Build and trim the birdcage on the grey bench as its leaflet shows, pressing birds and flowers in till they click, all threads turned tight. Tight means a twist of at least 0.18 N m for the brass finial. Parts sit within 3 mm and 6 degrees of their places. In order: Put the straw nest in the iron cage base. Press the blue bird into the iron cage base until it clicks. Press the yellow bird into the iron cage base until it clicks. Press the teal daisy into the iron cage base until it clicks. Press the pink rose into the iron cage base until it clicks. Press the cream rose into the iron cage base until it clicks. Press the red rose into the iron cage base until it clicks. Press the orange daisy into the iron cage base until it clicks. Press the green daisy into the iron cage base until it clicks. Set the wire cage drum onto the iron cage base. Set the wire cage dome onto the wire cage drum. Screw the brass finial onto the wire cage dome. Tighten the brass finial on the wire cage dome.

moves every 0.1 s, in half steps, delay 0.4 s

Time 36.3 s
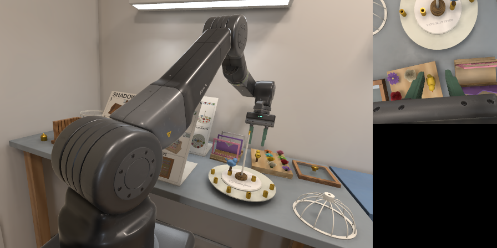C515 R581564433490596472409502541040e525474389

R498498499500500500500
hold
hold
hold
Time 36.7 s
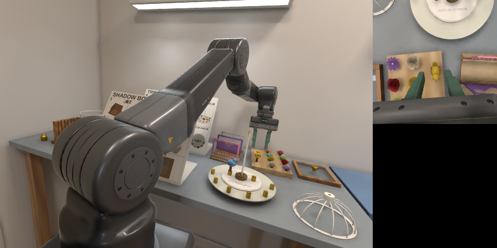C515 R586568437490595470405500532040e529483393

hold
R497498501
hold
R497498501
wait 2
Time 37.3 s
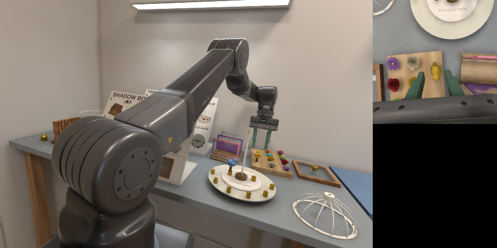C515 R586568437490595470405500532040e529483393

hold
R496508495
R495522492500498500500
R495534492
R495540492
R497536493
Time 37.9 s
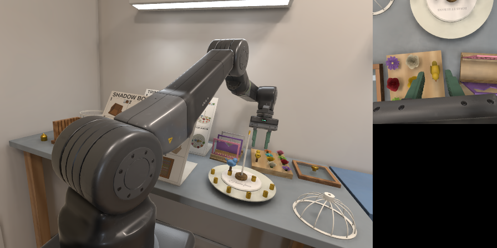C515 R586568438490595470405500532040e529483393

R499526495
R498512496
hold
hold
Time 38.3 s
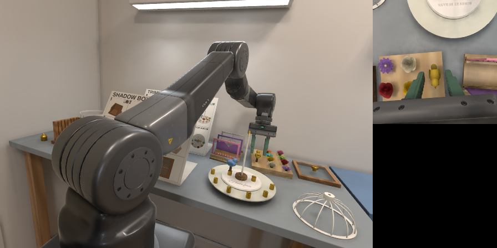C515 R585576436490595470405500531040e529485394

R498498499501500498460
hold
hold
hold
hold
